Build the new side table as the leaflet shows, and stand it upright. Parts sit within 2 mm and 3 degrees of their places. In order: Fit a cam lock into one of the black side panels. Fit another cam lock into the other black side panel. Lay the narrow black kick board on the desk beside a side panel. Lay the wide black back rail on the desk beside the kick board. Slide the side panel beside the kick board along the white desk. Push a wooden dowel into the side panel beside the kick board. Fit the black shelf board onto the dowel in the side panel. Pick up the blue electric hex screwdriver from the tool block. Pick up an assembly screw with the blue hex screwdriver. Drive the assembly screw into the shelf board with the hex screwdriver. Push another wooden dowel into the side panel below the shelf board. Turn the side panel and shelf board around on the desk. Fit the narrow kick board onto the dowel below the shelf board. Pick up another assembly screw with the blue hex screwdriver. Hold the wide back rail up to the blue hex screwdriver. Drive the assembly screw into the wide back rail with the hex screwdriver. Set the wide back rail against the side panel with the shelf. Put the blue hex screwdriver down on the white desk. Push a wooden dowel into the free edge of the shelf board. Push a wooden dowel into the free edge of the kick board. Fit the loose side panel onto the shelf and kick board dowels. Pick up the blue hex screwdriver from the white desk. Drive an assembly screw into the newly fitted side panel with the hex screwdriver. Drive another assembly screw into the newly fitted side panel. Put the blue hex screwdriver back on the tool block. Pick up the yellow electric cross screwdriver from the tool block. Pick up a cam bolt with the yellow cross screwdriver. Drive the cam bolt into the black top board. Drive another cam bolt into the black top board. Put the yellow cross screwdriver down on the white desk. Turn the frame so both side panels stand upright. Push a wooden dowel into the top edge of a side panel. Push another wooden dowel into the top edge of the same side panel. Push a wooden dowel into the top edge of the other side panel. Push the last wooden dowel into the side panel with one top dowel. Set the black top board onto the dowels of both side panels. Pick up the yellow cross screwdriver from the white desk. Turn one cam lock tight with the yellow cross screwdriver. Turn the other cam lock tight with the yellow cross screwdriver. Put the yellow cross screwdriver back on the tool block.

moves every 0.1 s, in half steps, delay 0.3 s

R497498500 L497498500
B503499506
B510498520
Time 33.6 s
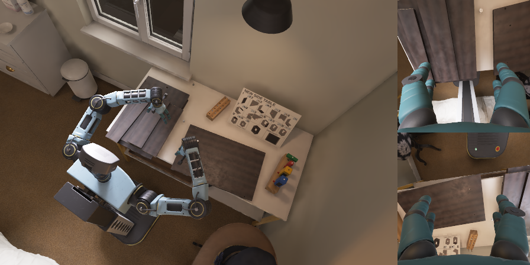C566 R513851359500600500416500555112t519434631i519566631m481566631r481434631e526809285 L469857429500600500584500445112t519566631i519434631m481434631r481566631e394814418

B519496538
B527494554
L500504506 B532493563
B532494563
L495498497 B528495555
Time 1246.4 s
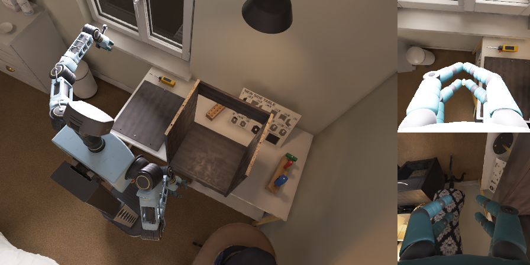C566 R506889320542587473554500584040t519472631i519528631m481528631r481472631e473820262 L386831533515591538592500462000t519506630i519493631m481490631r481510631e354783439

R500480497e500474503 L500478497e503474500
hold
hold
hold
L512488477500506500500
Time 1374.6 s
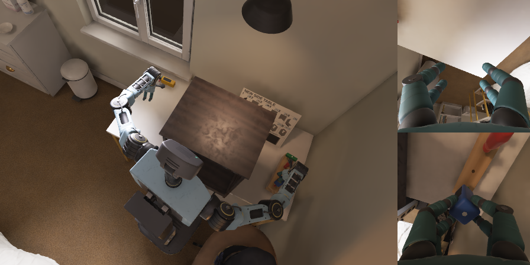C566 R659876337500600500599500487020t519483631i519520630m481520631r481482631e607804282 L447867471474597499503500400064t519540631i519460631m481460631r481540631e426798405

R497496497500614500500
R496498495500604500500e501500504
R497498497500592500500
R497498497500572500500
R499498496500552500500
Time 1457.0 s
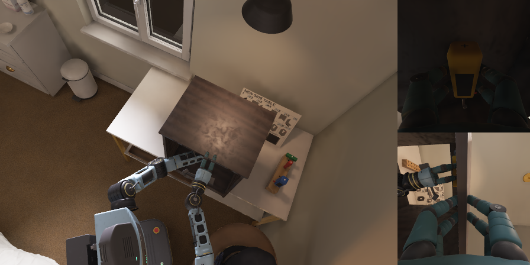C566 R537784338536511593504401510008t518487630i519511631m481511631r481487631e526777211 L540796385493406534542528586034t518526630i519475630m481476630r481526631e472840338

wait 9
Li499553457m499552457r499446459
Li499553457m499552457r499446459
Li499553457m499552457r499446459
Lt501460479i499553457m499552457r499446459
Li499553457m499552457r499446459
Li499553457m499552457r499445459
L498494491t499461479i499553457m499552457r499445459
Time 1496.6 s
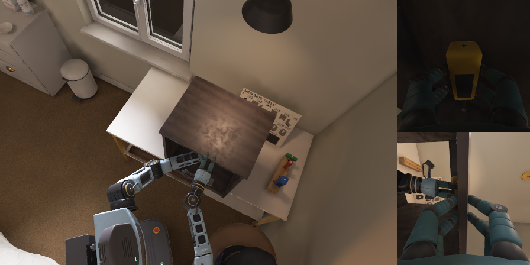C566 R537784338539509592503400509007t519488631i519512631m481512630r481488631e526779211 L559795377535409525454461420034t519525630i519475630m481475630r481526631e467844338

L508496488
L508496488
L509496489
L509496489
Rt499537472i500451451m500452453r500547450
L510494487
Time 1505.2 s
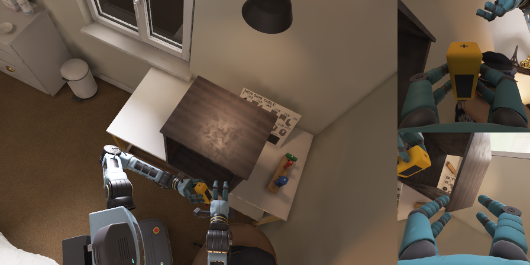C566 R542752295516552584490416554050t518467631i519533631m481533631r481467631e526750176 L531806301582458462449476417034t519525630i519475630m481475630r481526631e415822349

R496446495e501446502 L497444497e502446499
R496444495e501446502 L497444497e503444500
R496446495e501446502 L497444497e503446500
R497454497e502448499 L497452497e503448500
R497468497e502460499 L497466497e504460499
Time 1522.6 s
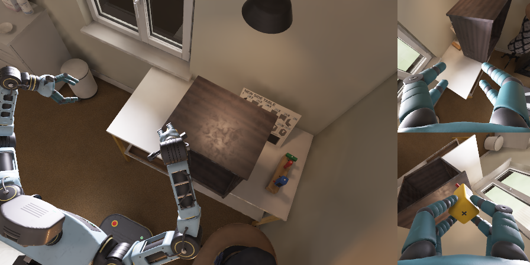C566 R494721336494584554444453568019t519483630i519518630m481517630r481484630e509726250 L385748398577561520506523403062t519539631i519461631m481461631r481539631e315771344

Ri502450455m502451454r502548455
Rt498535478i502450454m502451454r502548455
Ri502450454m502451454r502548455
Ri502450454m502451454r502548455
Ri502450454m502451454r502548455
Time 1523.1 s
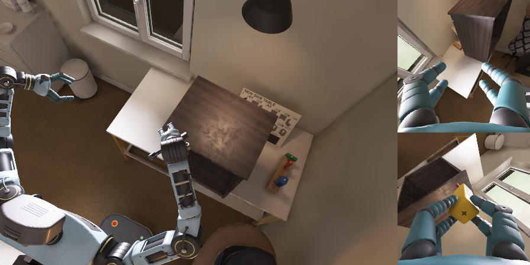C566 R495722336495584554444453569019t519483630i519518630m481517630r481484630e509726250 L381750399577561520506523403062t519539631i519461631m481461631r481539631e312772343

Ri502450454m502451454r502548455 B504498499
Ri502450454m502451454r502548455 B510494498
Ri502450454m502451454r502548455 B518490497
Ri502450454m502451454r502548455 B524487497
Ri502450454m502451454r502548455 B530484496
R507500499i502450454m502451454r502548455 B535480494
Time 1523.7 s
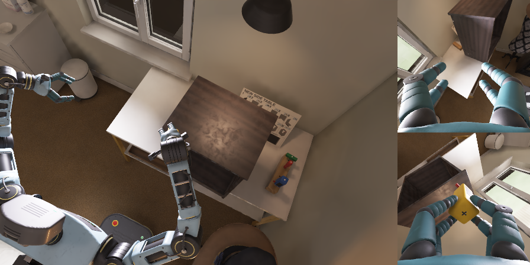C566 R495721336495584554444453569019t519483630i519518630m481517630r481484630e511726251 L382749400577561520506524403062t519539631i519461631m481461631r481539631e314772344

Ri502450454m502451454r502548455 B541477493
Ri502450454m502451454r502548455 B545474493
Ri502450454m502451454r502548455 B549472493
Ri502450454m502451454r502548455 B552471492
Ri502450454m502451453r502548455 B555470491
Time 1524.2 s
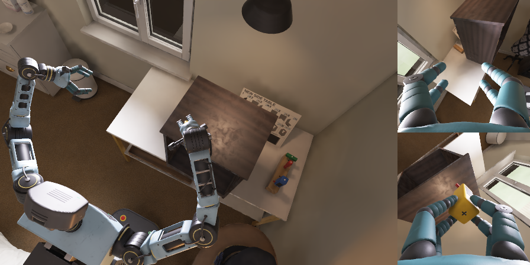C566 R513722345496584554446453570019t519483630i519518630m481517630r481484630e526726259 L401750411577561518504523403062t519539631i519461631m481461631r481539631e331772356

Ri502450454m502451453r502548455 B557468491
Ri502450454m502451453r502548455 B558467491
Ri502450454m502451453r502548455 B558467491
Ri502450454m502451454r502548455 B557468491
Ri502450454m502451454r502548455 B555469491
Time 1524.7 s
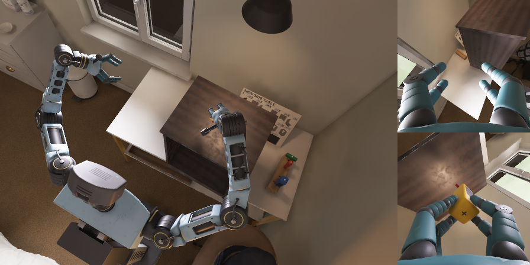C566 R541721359498584554448453571019t519483630i519518630m481517630r481484630e552726273 L431750428578561516501523403062t519539631i519461631m481461631r481539631e360772375

Ri502450454m502451454r502548455 B553470491
Ri502450454m502451454r502548455 B550472492
Ri502450454m502451454r502548455 B546474493
Rt498535479i502450454m502451454r502548455 B542477493
Ri502450454m502451454r502548455 B537479494
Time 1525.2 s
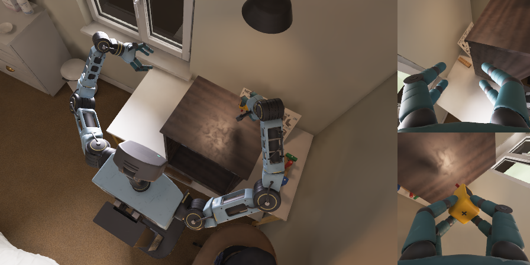C566 R573722373499584554450453573019t519483630i519518630m481517630r481484630e580726286 L465750445578561513498523403062t519539631i519461631m481461631r481539631e391772394

Ri502450454m502451454r502548455 B531483495
Ri502450454m502451454r502548455 B525486496
Ri502450454m502451454r502548455 B519490497
Ri502450454m502451453r502548455 B512493498
Ri502450454m502451453r502548455
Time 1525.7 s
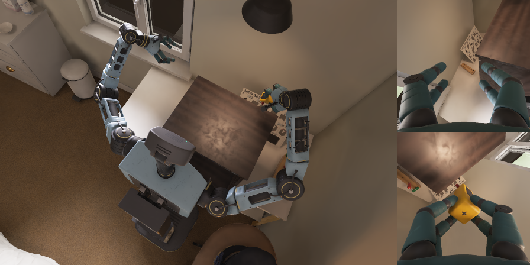C566 R594722382500584554452453574019t519483630i519518630m481517630r481484630e600726295 L488750457578561512496523403062t519539631i519461631m481461631r481539631e414772408

Ri502450454m502451454r502548455
Ri502450454m502451454r502548455
Ri502450454m502451453r502548455
Ri502450454m502451453r502548455
Ri502450454m502451453r502548455
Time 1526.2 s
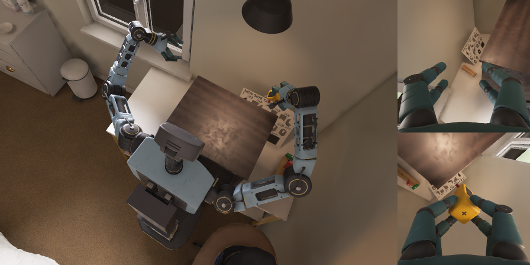C566 R601722384501584554452453574019t519483630i519518630m481517630r481484630e606726297 L496750460578561511495524403062t519539631i519461631m481461631r481539631e420772411

Ri502450454m502451453r502548455
Ri502450454m502451453r502548455
Ri502450454m502451453r502548455
Ri502450454m502451453r502548455
Ri502450454m502451453r502548455
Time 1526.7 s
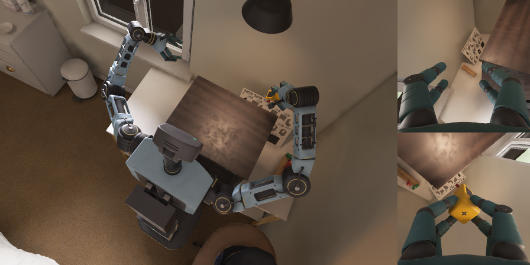C566 R601722385501584554452453574019t519483630i519518630m481517630r481484630e605726297 L495750460579561511495523403062t519539631i519461631m481461631r481539631e420772411

Ri502450453m502451453r502548454
Ri502450453m502451453r502548454
R502500496i502450454m502451453r502548455
R515510496500508500500i502450454m502451453r502548455
R533524493498516501500i502450453m502451453r502548454
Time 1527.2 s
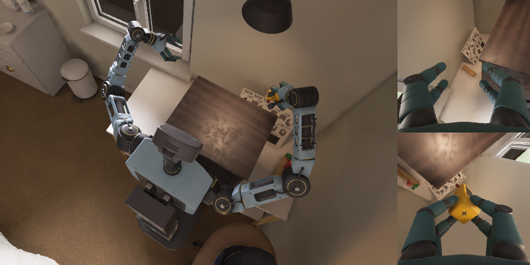C566 R600721384501584554452453574019t519483630i519518630m481517630r481484630e605726297 L495750460579561511495524403062t519539631i519461631m481461631r481539631e420772411

R557544494498526501500i502450454m502451453r502548455
R577560493497534503500i502450454m502451453r502548455
R590572492496540501500i502450454m502451453r502548455
R599576493494544502500i502450454m502451453r502548455
R600578492494544502500i502450454m502451453r502548455
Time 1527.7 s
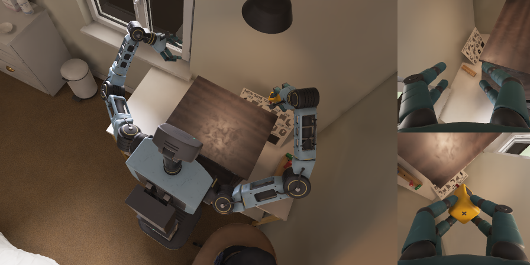C566 R605725384504585553458453578019t519483630i519518630m481517630r481484630e607728296 L495750460579561511495524403062t519539631i519461631m481461631r481539631e420772411

R599578493494546502500i502450454m502451453r502548455e510524494
R597578492496546501500t498535480i502450453m502451453r502548455e510522497
R599578493496546501500i502450453m502451453r502548455e508520504
R600578492496546501500i502450454m502451453r502548455e507520512
R599578493493546501500i502450453m502451453r502548454e504520517
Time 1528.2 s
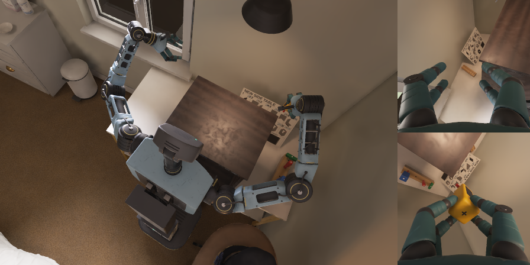C566 R625741384517587546484456589019t519483630i519518630m481517630r481484630e610734293 L495750460579561511495524403062t519539631i519461631m481461631r481539631e420772411

R593578493494546502500i502450453m502451453r502548454e504518523
R583578490494544502500i502450453m502451453r502548454
R569576486494544505500i502450454m502451453r502548455
R556576482495544509500i502450454m502451453r502548455
R544576478495544512500i502450454m502451453r502548455
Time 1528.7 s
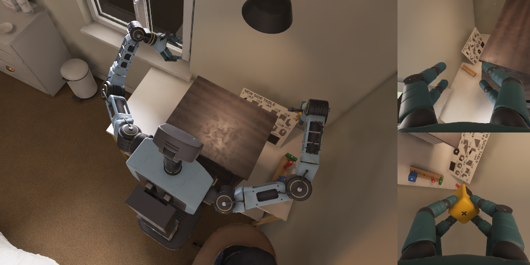C566 R646758383529589534514461591019t519483630i519518630m481517630r481484630e612738295 L495750460579561511495524403062t519539631i519461631m481461631r481539631e420772411

R536576478493544514500i502450454m502451453r502548455
R535574479493542514500i502450454m502451453r502548455
R535574479493542514500i502450454m502451453r502548455
R533576477493542514500i502450454m502451453r502548455
R531576474493542514500i502450454m502451453r502548455
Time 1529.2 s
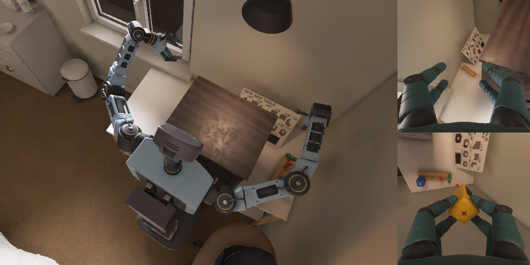C566 R658774380530593521544467584019t519483630i519518630m481517630r481484630e612743299 L495750460579561511495524403062t519539631i519461631m481461631r481539631e420772411

R527580467494542515500i502450454m502451453r502548455
R523584459497542515500i502450454m502451453r502548455e501526520
R516590447499542517500i502450454m502451453r502548455
R509594435501542517500i502450454m502451453r502548455
R504598426503540519500i502450454m502451453r502548455
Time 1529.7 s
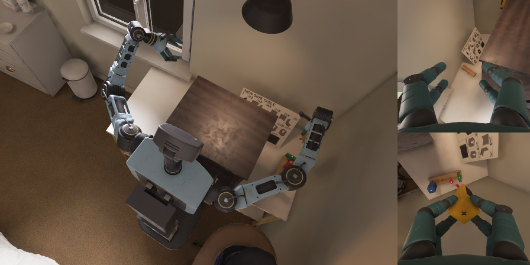C566 R666791375524597507570477568019t519483630i519518630m481517630r481484630e612748306 L495750460579561511495524403062t519539631i519461631m481461631r481539631e420772411

R500600422503540519500i502450454m502451453r502548455
R500598422503538519500i502450454m502451453r502548455
R499592428503538519500i502450453m502451452r502548454
R498578439501532517500i502450453m502451452r502548454
R497562450500526513500i502451454m502451453r502548455
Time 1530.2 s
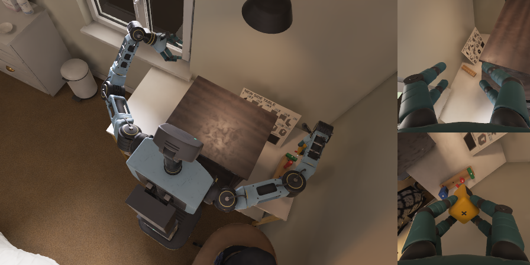C566 R668811363513599502589488544019t519483630i519518630m481517630r481484630e615755300 L495750460579561511495524403062t519539631i519461631m481461631r481539631e420772411

R497538469501516507500i502451453m502451453r502548454
Ri502451453m502451453r502548454
Ri502451454m502451453r502548455
R495496497i502451454m502451453r502548455
Ri502451454m502451453r502548455
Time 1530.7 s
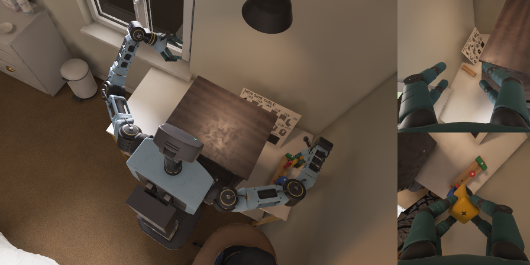C566 R668828351502600501597498524019t519483630i519518630m481517630r481484630e616762294 L495750460579561511495524403062t519539631i519461631m481461631r481539631e420772411

Ri502451454m502451453r503548455
Ri502451454m502451453r503548455
Ri502451453m502451453r503548454
Ri502451453m502451453r503548454
R494496500i502451454m502451453r503548455
Ri502451454m502451453r503548455
Ri503451453m502451453r503548454
Ri503451453m502451453r503548454
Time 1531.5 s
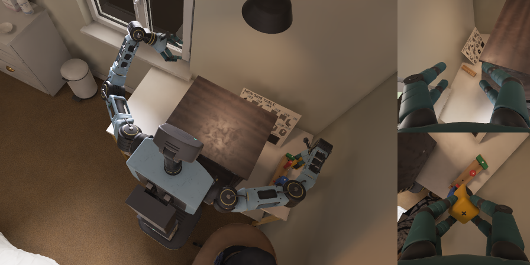C566 R668828351502600501597498523019t519483630i519518630m481517630r481484630e616762293 L495750460579561511495524403062t519539631i519461631m481461631r481539631e420772411

Ri503451453m502451453r503548454
Ri503451453m503451453r503548454
Ri503451453m503451453r503548454
Ri503451453m503451453r503548454
Ri503451453m503451453r503548454
Ri503451453m503451453r503548454
Ri503451453m503451453r503548454
Ri503451453m503451453r503548454
R497498500i503451453m503451453r503548454 L496502498
R497508500i503451453m503451453r503548454e499506511 L496510498e504512502
R496522498i503451453m503451453r503548454e499522511 L496526498e504528502
R497540497i503451453m503451453r503548454e498542510 L497544497e504544502
R497556497i503451453m503451453r503548454e499554511 L497560497e499556498
R497562497i503451454m503451453r503548454e499558511 L497564497e499560498
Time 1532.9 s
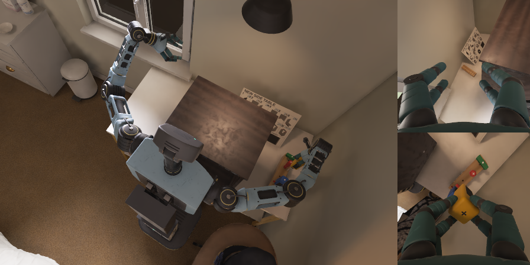C566 R668829351502600501597498523019t519483630i519518630m481517630r481484630e616762293 L495750460579561511495524403062t519539631i519461631m481461631r481539631e420772411

R496558498500500500500i503451454m503451453r503548454e499558508 L496560498e500558500
R496554498i503451453m503451453r503548454e499558508 L496556498e504558502
R496552498i503451453m503451453r503548454e499558508 L496556498e504556502
R496548498i503451454m503451453r503548454e499556508 L497554497e504554502
R496546498i503451454m503451453r503548454e500554506 L497550497e504550502
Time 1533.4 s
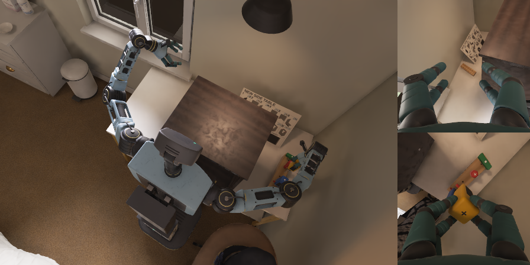C566 R668840351502600501597498523019t519483630i519518630m481517630r481484630e616772294 L495761460579561511495524403062t519539631i519461631m481461631r481539631e420783411

R497544497i503451454m503451453r503548454e500550506 L497548497e504548502
R497542497i503451453m503451452r503548454e500548506 L496544498e504546502
R497534497i503451453m503451452r503548454e500544506 L496538498e507542505
R496520498i503451454m503451453r503548454e500534506 L496524498e511532507
Ri503451454m503451453r503548454 Le509518505
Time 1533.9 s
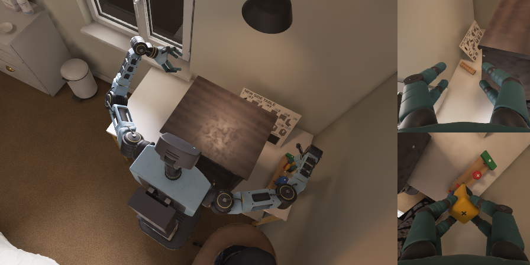C566 R668851351502600501597498523019t519483630i519518630m481517630r481484630e616783294 L495772460579561511495524403062t519539631i519461631m481461631r481539631e420793411

Ri503451454m503451453r503548454
Ri503451454m503451453r503548454
R497498497i503451454m503451453r503548454
Ri503451454m503451453r503548454
Ri503451454m503451453r503548454
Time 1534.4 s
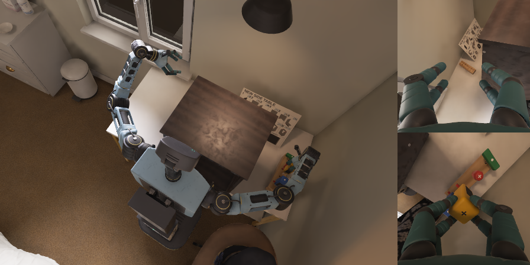C566 R668856351502600501597498523019t519483630i519518630m481517630r481484630e616789293 L495777460579561511495524403062t519539631i519461631m481461631r481539631e420799411

Ri503451454m503451453r503548454
Ri503451454m503451453r503548454
Ri503451454m503451453r503548454
Ri503451454m503451453r503548454
Ri503451454m503451453r503548454
Ri503451454m503451453r503548454
R497502497i503451453m503451452r503548454
R498506494i503451453m503451452r503548454
R498510494i503451453m503451452r503548453
R498510494i503451453m503451452r503548453
R497510497i503451453m503451452r503548453
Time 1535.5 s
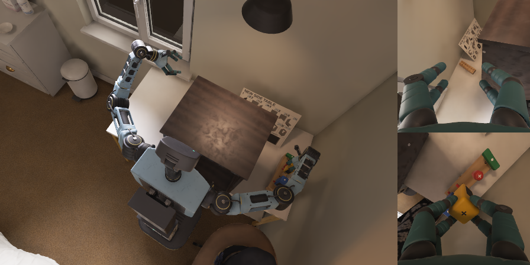C566 R668856351502600501597498523019t519483630i519518630m481517630r481484630e616789294 L495777460579561511495524403062t519539631i519461631m481461631r481539631e420799411

R497510497i503451453m503451452r503548453
R496512498i503451453m503451452r503548453
R496512498i503451453m503451452r503548453
R497512500i503451453m503451452r503548453
R499510498i503451453m503451452r503548453
